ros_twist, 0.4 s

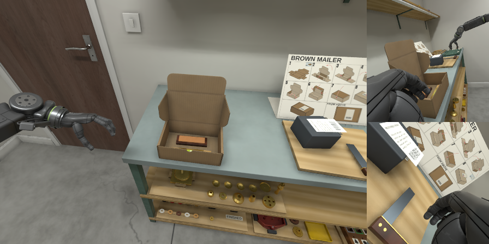R 531 -621 120, -2 -23 -97, 100 -7 0, 47, tips 13 9 105, 18 69 105, 3 69 105, -11 69 102, -23 71 91. L 443 300 172, -26 -56 -79, -58 74 -33, 61, tips 12 -3 105, 18 -76 105, 3 -76 105, -10 -77 102, -23 -78 91. Base. Head 7 42. Camera 136 10 553, 74 10 -67, 13 -99 0

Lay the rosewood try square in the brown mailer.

right_twist: {linear: {x: -0.001, y: -0.004, z: 0.000}, angular: {x: 0.00, y: 0.00, z: 0.00}}
right_gripper: {position: 0.047}
right_thumb: {thumb_x: 0.000, thumb_y: 0.000, thumb_z: 0.000}
right_index: {index_x: 0.000, index_y: 0.000, index_z: 0.000}
right_middle: {middle_x: 0.000, middle_y: 0.000, middle_z: 0.000}
right_ring: {ring_x: 0.000, ring_y: 0.000, ring_z: 0.000}
right_little: {little_x: 0.000, little_y: 0.000, little_z: 0.000}
left_twist: {linear: {x: 0.000, y: 0.000, z: 0.000}, angular: {x: 0.00, y: 0.00, z: 0.00}}
left_gripper: {position: 0.061}
left_thumb: {thumb_x: 0.000, thumb_y: 0.000, thumb_z: 0.000}
left_index: {index_x: 0.000, index_y: 0.000, index_z: 0.000}
left_middle: {middle_x: 0.000, middle_y: 0.000, middle_z: 0.000}
left_ring: {ring_x: 0.000, ring_y: 0.000, ring_z: 0.000}
left_little: {little_x: 0.000, little_y: 0.000, little_z: 0.000}
cmd_vel: {linear: {x: 0.000, y: 0.000}, angular: {z: 0.000}}
head: {pan: 0.00, tilt: 0.00}
